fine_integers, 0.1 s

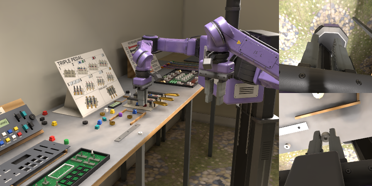R 431 -71 93, 0 0 -100, -65 -76 -1, 17. L 309 442 264, 0 0 -100, 61 -79 0, 27. Base. Camera 736 1379 597, -19 -94 -30, -98 20 0
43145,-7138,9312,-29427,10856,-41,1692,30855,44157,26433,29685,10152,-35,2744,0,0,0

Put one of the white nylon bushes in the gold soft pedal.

43817,-15156,9232,-29087,11980,-23,1245,30849,44118,26452,29697,10156,-28,2745,-2,0,2
